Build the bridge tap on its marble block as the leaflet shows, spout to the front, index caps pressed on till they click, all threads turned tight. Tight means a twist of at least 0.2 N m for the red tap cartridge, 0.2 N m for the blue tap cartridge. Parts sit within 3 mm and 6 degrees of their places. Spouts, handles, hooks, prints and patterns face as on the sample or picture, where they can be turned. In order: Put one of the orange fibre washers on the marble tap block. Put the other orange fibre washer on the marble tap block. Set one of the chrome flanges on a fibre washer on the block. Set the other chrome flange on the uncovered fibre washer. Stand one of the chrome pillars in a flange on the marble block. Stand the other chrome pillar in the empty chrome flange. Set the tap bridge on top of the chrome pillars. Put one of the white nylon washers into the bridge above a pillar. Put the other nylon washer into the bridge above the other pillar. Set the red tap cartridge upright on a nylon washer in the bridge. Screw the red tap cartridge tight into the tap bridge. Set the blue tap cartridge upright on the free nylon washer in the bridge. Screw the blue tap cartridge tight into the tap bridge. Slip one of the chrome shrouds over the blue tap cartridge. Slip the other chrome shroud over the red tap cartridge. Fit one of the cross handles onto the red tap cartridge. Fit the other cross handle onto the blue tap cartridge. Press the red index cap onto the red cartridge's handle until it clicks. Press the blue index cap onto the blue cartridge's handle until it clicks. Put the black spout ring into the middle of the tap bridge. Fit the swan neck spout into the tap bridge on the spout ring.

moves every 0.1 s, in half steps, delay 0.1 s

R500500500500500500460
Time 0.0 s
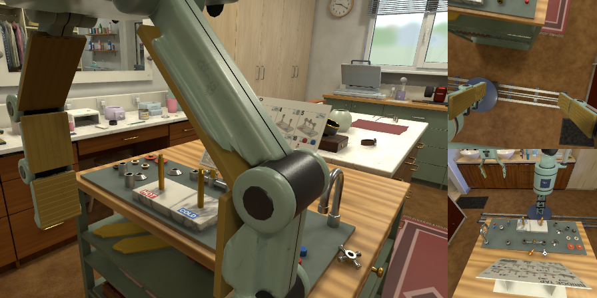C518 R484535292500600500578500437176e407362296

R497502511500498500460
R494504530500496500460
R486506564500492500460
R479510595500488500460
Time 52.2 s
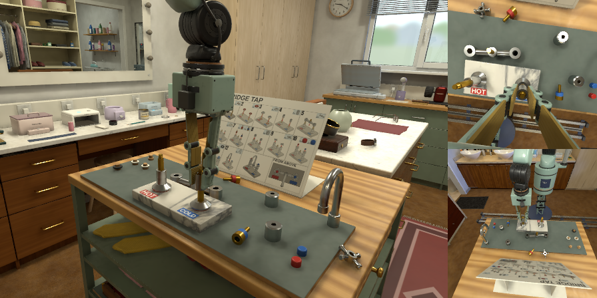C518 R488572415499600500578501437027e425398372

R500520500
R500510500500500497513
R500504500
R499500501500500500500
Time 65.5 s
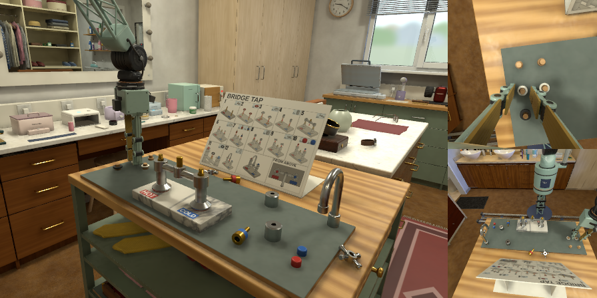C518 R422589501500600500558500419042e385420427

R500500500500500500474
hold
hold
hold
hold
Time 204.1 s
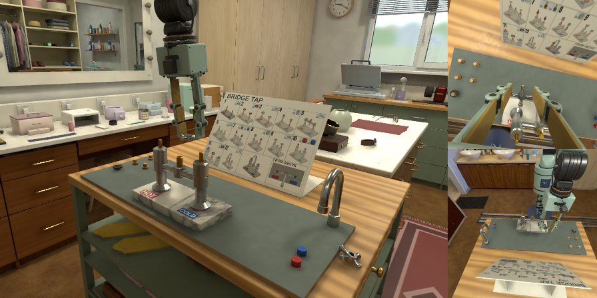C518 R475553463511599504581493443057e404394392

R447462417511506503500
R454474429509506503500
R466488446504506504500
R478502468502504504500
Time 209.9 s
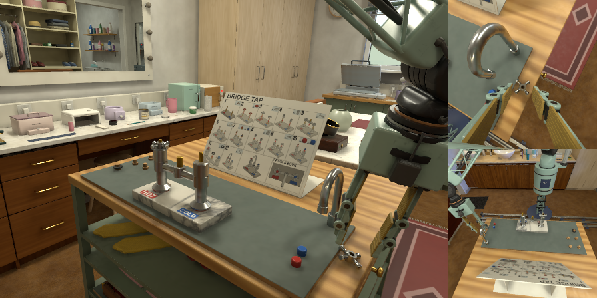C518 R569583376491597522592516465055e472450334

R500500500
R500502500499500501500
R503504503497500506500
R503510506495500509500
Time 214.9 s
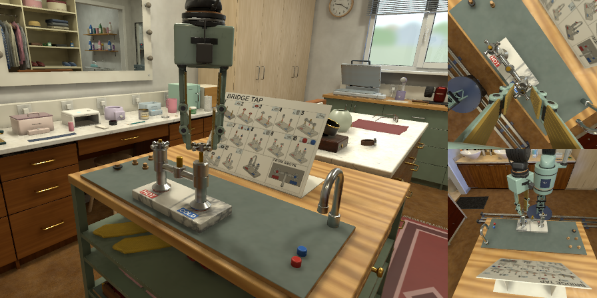C518 R488546415500600502599500511045e415384364

R500516500
R500518500
R500524500
R500532500
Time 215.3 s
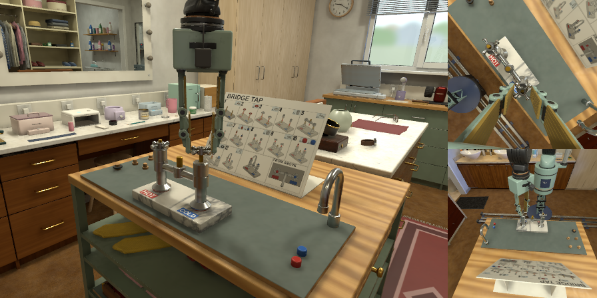C518 R488549415500600501599500511045e416385365

R499536499
R499532499
R499522499
hold
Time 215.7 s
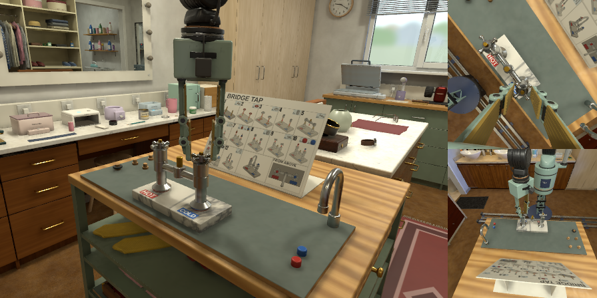C518 R488553415500600502599499511046e417387366

hold
R500508500
R500502500499502501513
hold
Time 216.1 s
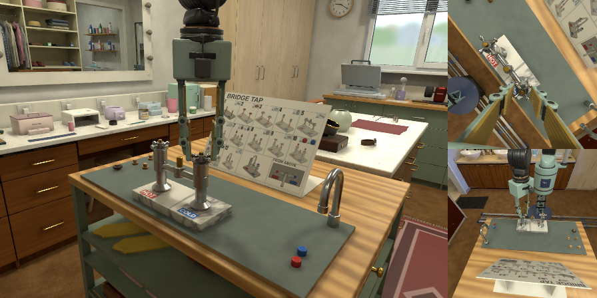C518 R488553415501600502599499511046e417387366

hold
R500500500
hold
hold
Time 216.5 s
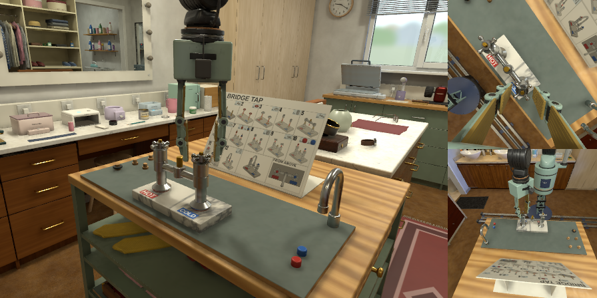C518 R488553415500600502599500510059e418387366

hold
R501482499
R503462497500500500475
R514438485500506500500
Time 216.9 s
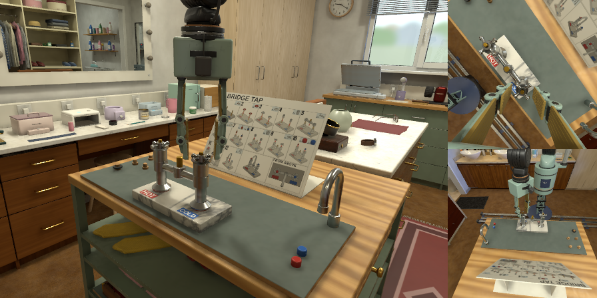C518 R488551415500600501599500510059e417386366

R532436469500514500500
R555480450499524501500
R572534439499532501500
R579570434499534501500
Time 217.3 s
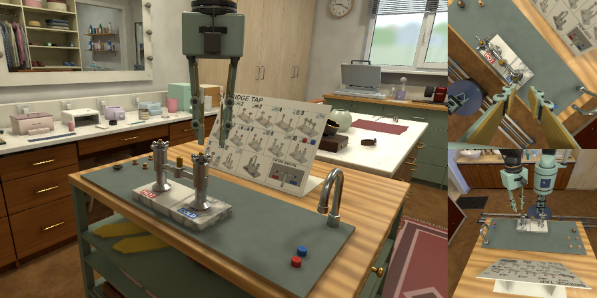C518 R496543408500600501600500497034e417382360

R576572431500534500500
R576570431500536497500
R577572433497536497500
R577570433497534497500
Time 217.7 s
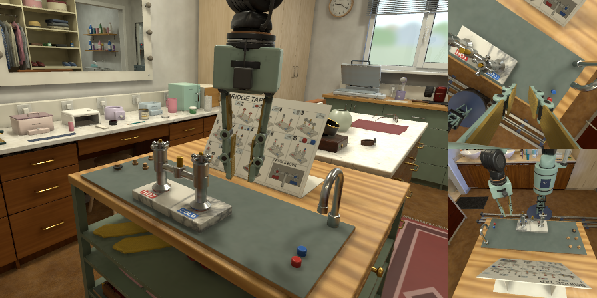C518 R513558394499600501596501472034e432394355

R577570433498534496500
R577572433498534496500
R575570436498534496500
R563564444498528496500
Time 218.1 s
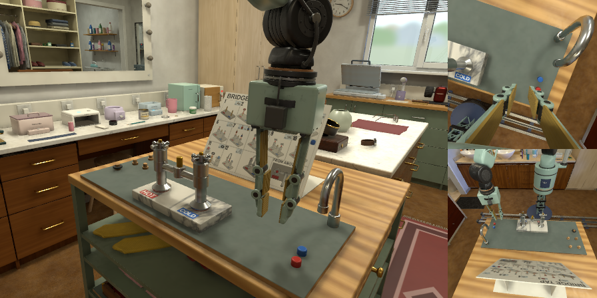C518 R529572380498600500586502449034e446408349

R548554458498522496500
R530542474498514496500
R515530487498508496500
R505514494
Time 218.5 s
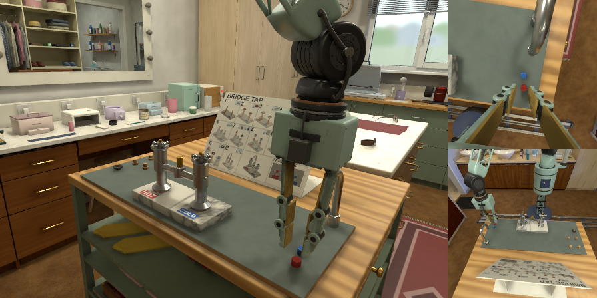C518 R538583372498600500578501437034e455419345

R501504499
hold
hold
R500512500
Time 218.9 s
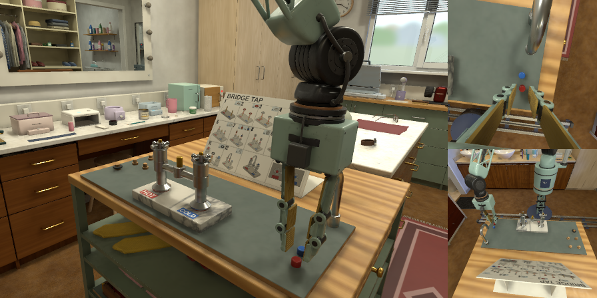C518 R538584371500600500577500437034e455420345

R500522500501500499500
R499528501
R497524500
R500518500
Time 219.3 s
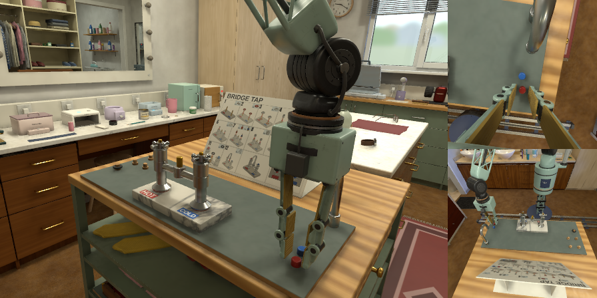C518 R538588371500600500577500437034e457422345

R501510499
hold
R500502500500500500475
hold
